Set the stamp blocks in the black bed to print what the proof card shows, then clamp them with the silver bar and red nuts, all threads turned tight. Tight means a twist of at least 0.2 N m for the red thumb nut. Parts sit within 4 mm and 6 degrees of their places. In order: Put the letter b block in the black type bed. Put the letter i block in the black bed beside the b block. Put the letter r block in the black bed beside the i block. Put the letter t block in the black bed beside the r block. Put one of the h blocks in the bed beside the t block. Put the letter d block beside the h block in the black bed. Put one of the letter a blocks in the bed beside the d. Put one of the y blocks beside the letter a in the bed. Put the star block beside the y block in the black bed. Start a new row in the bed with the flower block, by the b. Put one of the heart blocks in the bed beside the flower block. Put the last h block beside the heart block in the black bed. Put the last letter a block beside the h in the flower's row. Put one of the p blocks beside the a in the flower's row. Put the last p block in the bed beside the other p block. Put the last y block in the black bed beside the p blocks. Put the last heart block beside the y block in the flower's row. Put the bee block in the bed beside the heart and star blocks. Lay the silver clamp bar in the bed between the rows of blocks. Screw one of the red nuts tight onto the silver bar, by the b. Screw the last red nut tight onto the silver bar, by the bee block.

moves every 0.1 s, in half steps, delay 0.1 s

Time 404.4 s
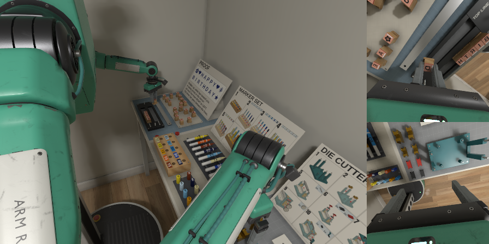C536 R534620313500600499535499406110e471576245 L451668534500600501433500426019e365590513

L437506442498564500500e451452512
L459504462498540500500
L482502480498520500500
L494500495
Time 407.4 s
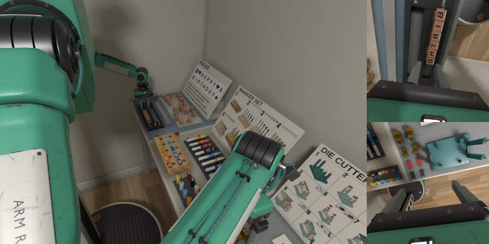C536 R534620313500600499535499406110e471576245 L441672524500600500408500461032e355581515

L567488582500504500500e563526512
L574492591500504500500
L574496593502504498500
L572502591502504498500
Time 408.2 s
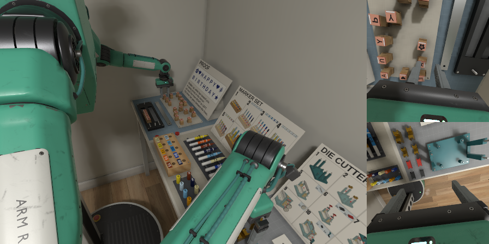C536 R534620313500600499535499406110e471576245 L470673560499600500406499466032e390590520

L502500504
hold
hold
L502522502
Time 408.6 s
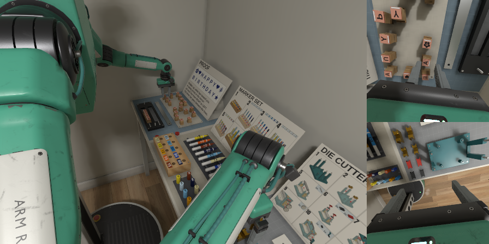C536 R534620313500600499535499406110e471576245 L470673560500600500406500466032e391590519

L503540506
L502534504
L500516502
hold
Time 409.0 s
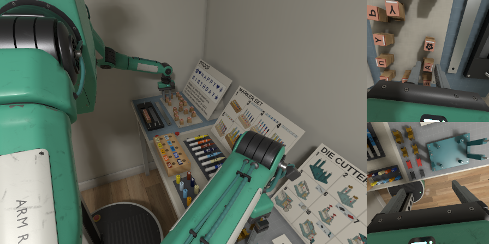C536 R534620313500600499535499406110e471576245 L471680561500600500406500466032e395592518

L496498500500500498468
hold
hold
hold
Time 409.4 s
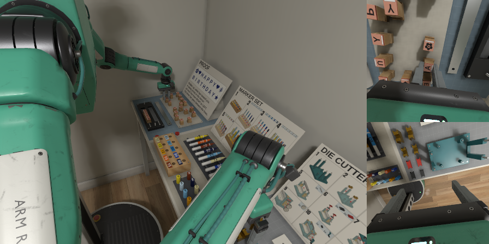C536 R534620313500600499535499406110e471576245 L471680561500600500406500466019e395592517

L500496500
L498482498
L498464498
L498452500
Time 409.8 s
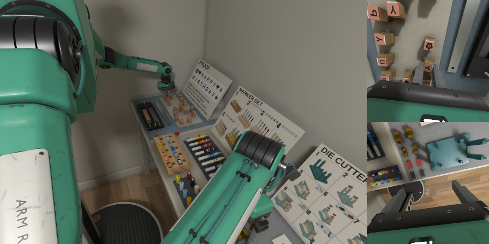C536 R534620313500600499535499406110e471576245 L471677561500600500406500466019e394592518

L494450495
L483464484
L469484469
L445492447498498502500
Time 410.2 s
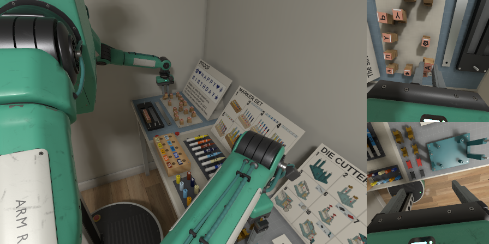C536 R534620313500600499535499406110e471576245 L468669558500600500406501466019e385588521

L424492425498496500500e412482494
L417494416500494500500e404476491
L415498416e412470492
L415504416498496500500e419468491
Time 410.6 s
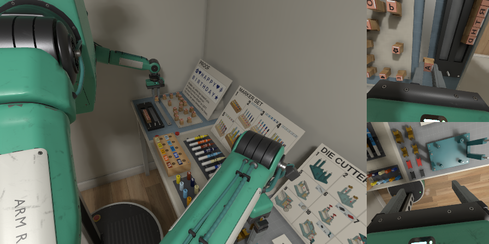C536 R533620313500600499535499406110e471576245 L451668541500600501407501463019e365582519

L421506421498494500500e427470487
L439506438
L459504460498498502500
L480502480
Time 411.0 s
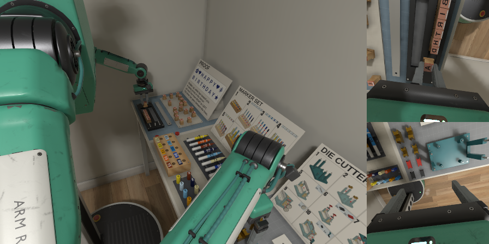C536 R534620313500600499535499406110e471576245 L438669529500600500408500461019e354577518

hold
hold
hold
L498526500
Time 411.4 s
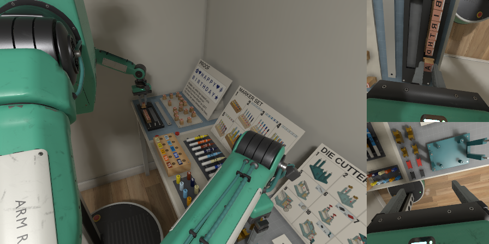C536 R534620313500600499535499406110e471576245 L437669527500600500408500460019e353576517

L500550500
L500546500500500498500
L500530500
L500518498
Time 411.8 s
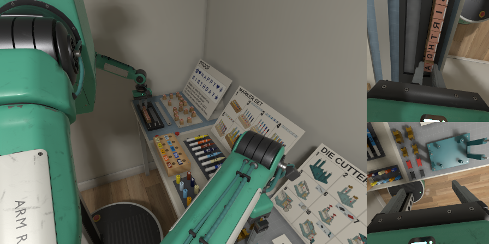C536 R534620313500600499535499406110e471576245 L437678527500600500408500460019e354581515

L500510498
L500504496
L501502494
hold
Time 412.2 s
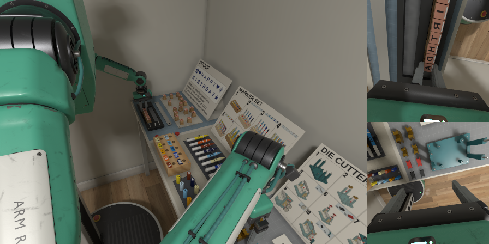C536 R534620313500600499535499406110e471576245 L437680527500600500408500460019e355583514

hold
hold
L498502496500500500510
hold
hold
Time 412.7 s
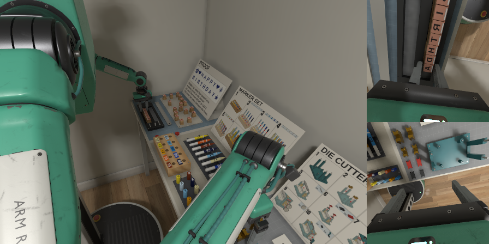C536 R534620313500600499535499406110e471576245 L437680526500600500408500460029e355583513

hold
L498482500
L498454500
L508450505500500500503
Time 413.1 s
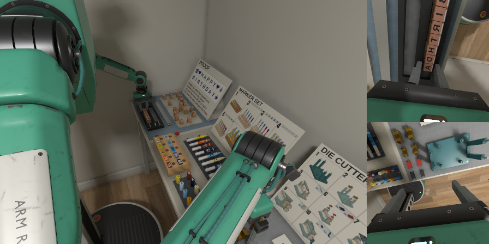C536 R534620313500600499535499406110e471576245 L437676526500600500408500460029e354580515

L527470514
L555486531e544526502
L588490550500502500500e574544503
L607490562e598548505
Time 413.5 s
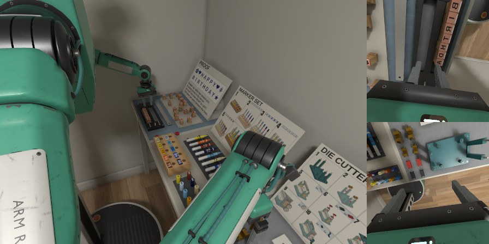C536 R534620313500600499535499406110e471576245 L449671533500600500408500461032e364584517

L613490564
L613494564
L611498564
L611502562502502498500
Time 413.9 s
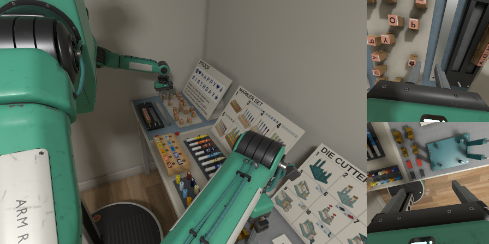C536 R534620313500600499535499406110e471576245 L475671548500600499408499461032e390592517

L611506564
L596506555
L567506538
L536504523
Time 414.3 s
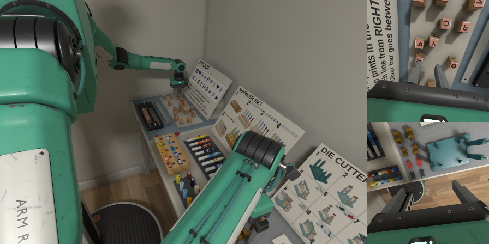C536 R534620313500600499535499406110e471576245 L495672559500600499407499462032e417592515

hold
hold
L496500500
hold
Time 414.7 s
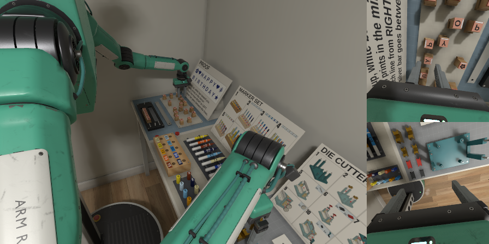C536 R534620313500600499535499406110e471575245 L497672560500600500407500462032e419591515

L500512498
L498534496
L497540494
L496524498
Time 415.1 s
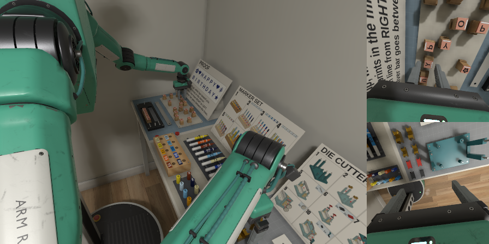C536 R534620313500600499535499406110e471576245 L497678559500600499407500462032e421592514

L498508500
L498502498
L496500498502500500468
hold
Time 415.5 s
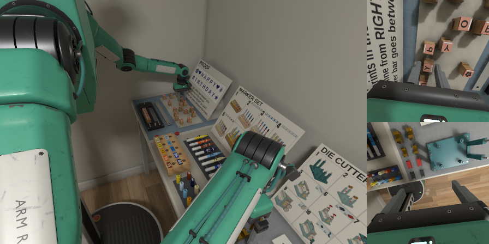C536 R534620313500600499535499406110e471576245 L497680559500600500407500462022e422593512

hold
hold
L500488500
L498472500
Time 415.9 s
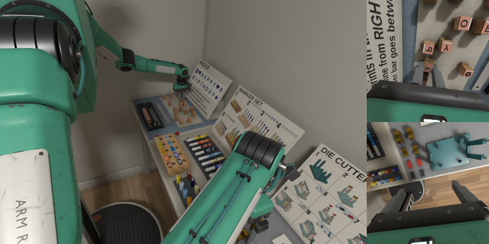C536 R534620313500600499535499406110e471576245 L497680559500600500407500462019e422593512

L496458498
L496448498
L486454495498500500500
L469476485
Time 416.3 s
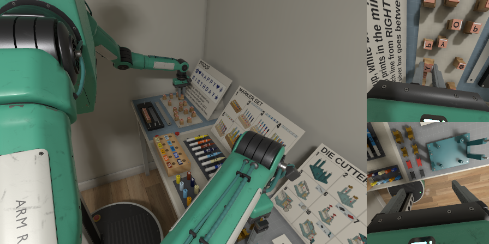C536 R534620313500600499535499406110e471576245 L496670559500600500407500462019e416592516

L440490473
L405494457
L384494449
L378494447498498500500
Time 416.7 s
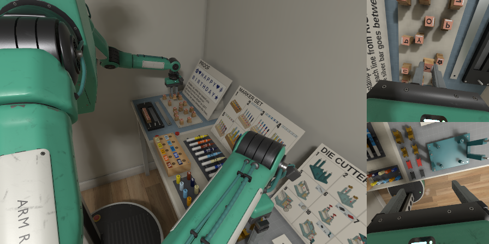C536 R534620313500600499535499406110e471576245 L481668552500600501408501462019e400592518

L378498447e379474501
L380502445e386466498
L380504445e392456500
L380506447498498502500e398446499
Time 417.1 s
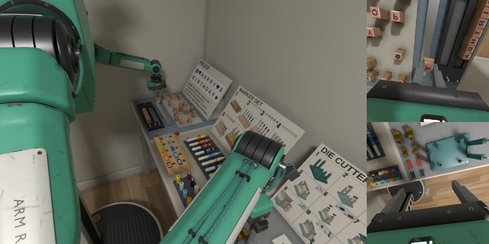C536 R534620313500600499535499406110e471575245 L455668541501600501408501461019e372586519

L398506455e420450497
L427504467e446464495
L459504482
L484500495
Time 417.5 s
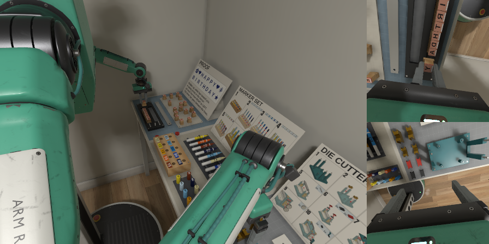C536 R533620313500600499535499406110e471576245 L436669532500600500408500460019e353575518

hold
hold
hold
L498508496
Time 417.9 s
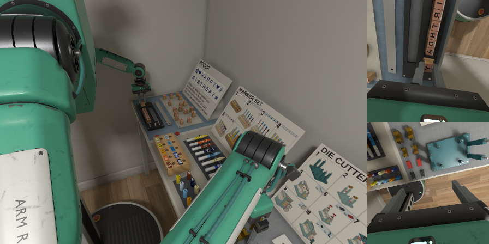C536 R534620313500600499535499406110e471576245 L435669532500600500408500460019e352574518

L501518494
L500530496
L500536500500500498500
L500534500
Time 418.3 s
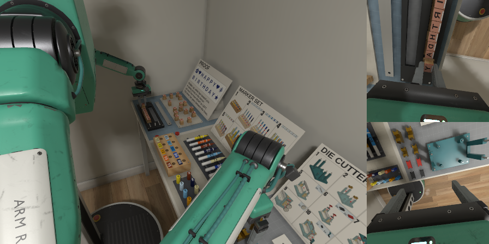C536 R534620313500600499535499406110e471576245 L435675531500600500408500461019e353577517

L498526500
L498518500
L500514498
L500506496
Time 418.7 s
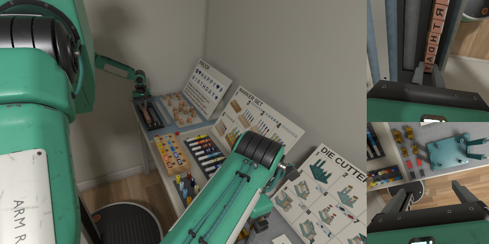C536 R534620313500600499535499406110e471576245 L435680531500600500408500461019e355582514

L501504494
hold
hold
L500504496498500500510
hold
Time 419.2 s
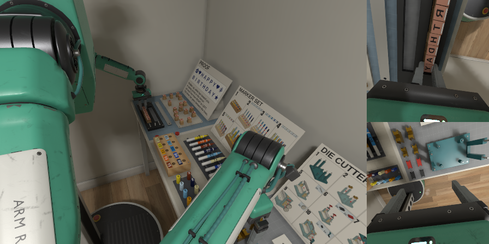C536 R534620313500600499535499406110e471576245 L435680531500600501408500460019e355582514

hold
hold
L496492500
L496466500
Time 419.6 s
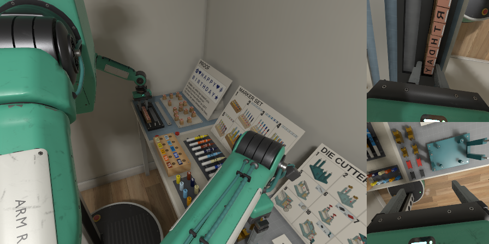C536 R534620313500600499534499406110e471576245 L436681531500600500408500460029e355582514

L500444498500500500503
L520456496
L545480496
L583490493500498500500
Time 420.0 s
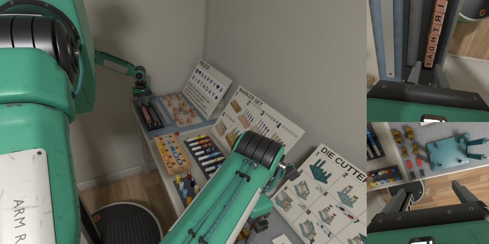C536 R534620313500600499535499406110e471576245 L437673530500600500408500460032e354578517

L613490492e585568488
L625490489500498500500
L627492489502498500500
L625496489502496498500
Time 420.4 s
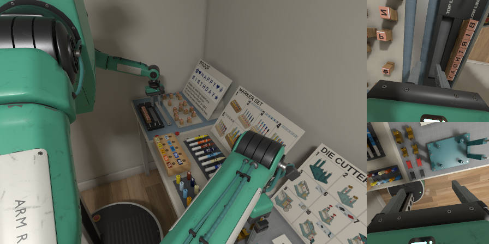C536 R534620313500600499535499406110e471576245 L460671529500600499409500459032e371591515

L625500489
L625504489
L621508491502498500500
L593508492
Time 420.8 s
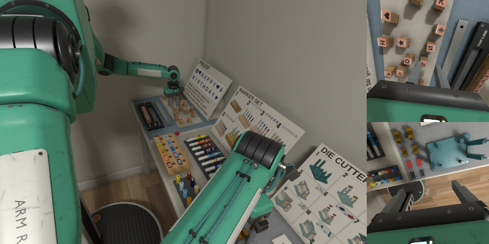C536 R534620313500600499535499406110e471576245 L489671526500600500409500458032e398599510

L559504495500498498500
L524502498
L504498500
hold
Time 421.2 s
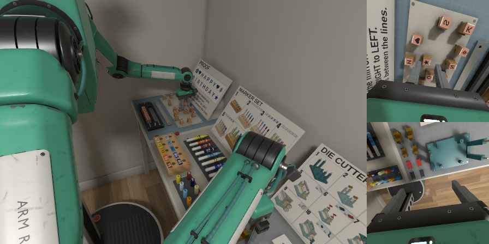C536 R534620313500600499535499406110e471575245 L504673525500600500410500456032e413601507

hold
hold
L498500500
hold
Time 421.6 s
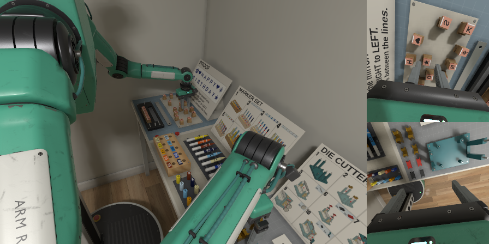C536 R534620313500600499535499406110e471576245 L504673525500600500410500456032e413601507

L496500500
hold
hold
hold
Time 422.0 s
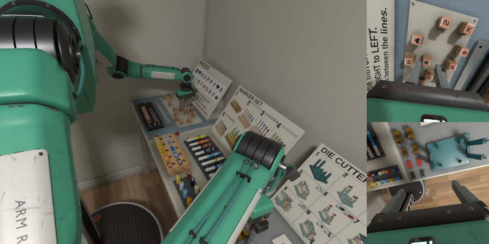C536 R534620313500600499535499406110e471576245 L503673525500600500410500456032e413601507

L500522504
L502540504
L502534502
L500516502
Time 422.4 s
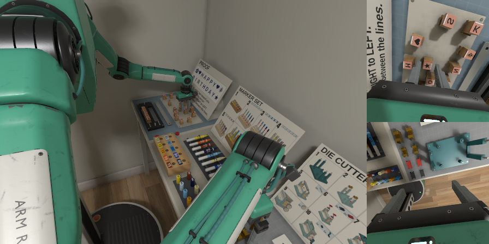C536 R534620313500600499535499406110e471576245 L504679525500600500410500456032e415602505

hold
L496500498500500500468
hold
L498498500
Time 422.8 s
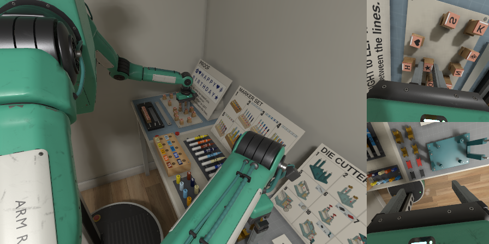C536 R534620313500600499535499406110e471575245 L504680525500600500410500456019e415602505

hold
L498496500
L498482500
L498466500
L498452500
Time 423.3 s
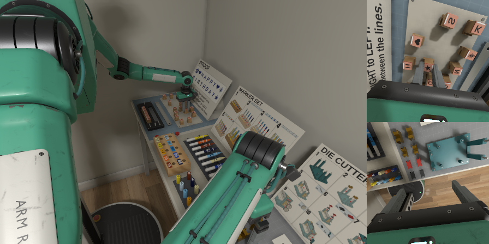C536 R534620313500600499535499406110e471576245 L504677525500600500410500456019e415602505

L492448501
L476464504
L451484506
L413492512500502500500e418494517
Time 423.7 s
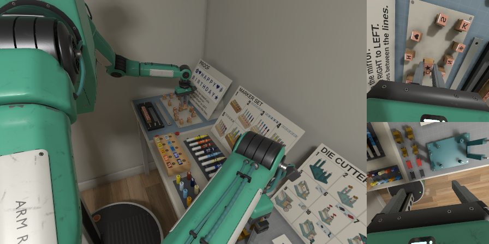C536 R534620313500600499535499406110e471576245 L499669526500600500410500456019e407600509

L378494517e386484522
L364494520498502500500e375470525
L364496520498502500500e379458525
L366500518e386450522
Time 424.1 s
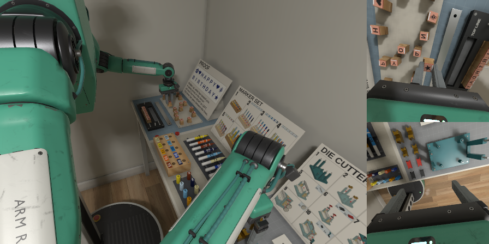C536 R533620313500600499535499406110e471575245 L470668531501600500409501458019e380593515

L368502518500502502500e390440518
L368504518498504502500e398432515
L372506519e409430510
L400506513500502500500
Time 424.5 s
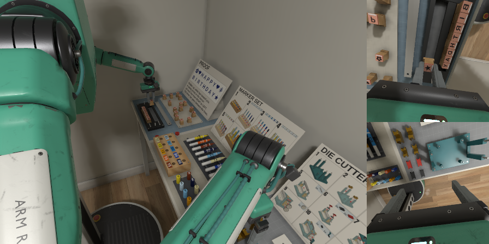C536 R534620313500600499535499406110e471576245 L442669535500600500409500459019e357578518

L437504508
L470502503
L492500501
hold
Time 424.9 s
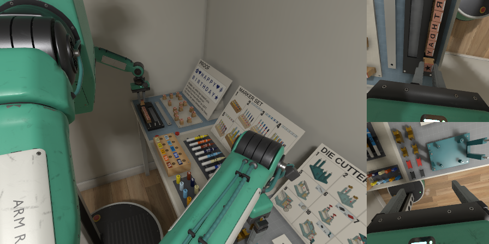C536 R534620313500600499535499406110e471576245 L433669536500600500408500460019e351573518

hold
hold
hold
L498498498
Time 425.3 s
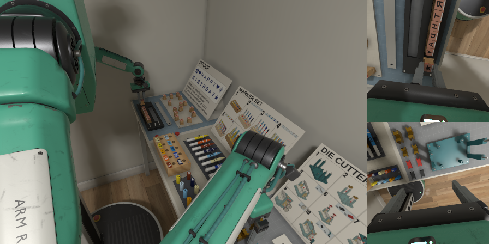C536 R534620313500600499535499406110e471576245 L433669536500600500408500460019e351573518

hold
L498498498
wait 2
L498506498
L500516496
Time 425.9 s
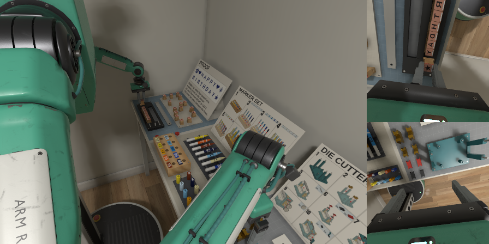C536 R534620313500600499535499406110e471576245 L433669536500600500408500460019e351573518

L500528496
L500536498
L500534498
L498526498
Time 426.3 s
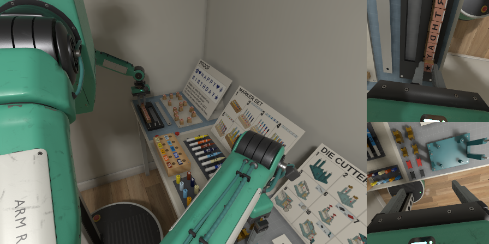C536 R534620313500600499535499406110e471576245 L433676536500600500408500460019e353577517

L498518498
L498512498
L498506500
hold
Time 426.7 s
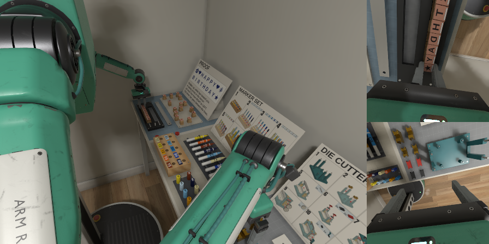C536 R534620313500600499535499406110e471576245 L433680536500600500408500460019e354580515

hold
hold
L498502498500500500510
hold
hold
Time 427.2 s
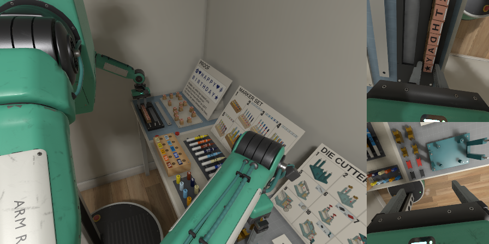C536 R534620313500600499535499406110e471576245 L433680535500600500408500460029e354580515

hold
L498482500
L498452500
L506446503500492500503
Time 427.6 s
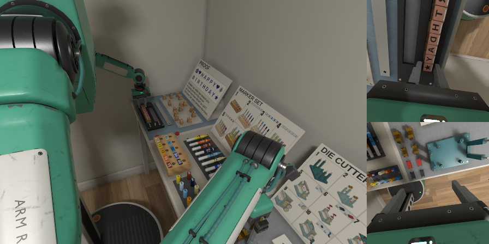C536 R534620313500600499535499406110e471576245 L433678536500600500408500460029e354580515

L523468508500476500500
L551486517500448500500
L580488525500418500500e559576473
L597490533502402500500
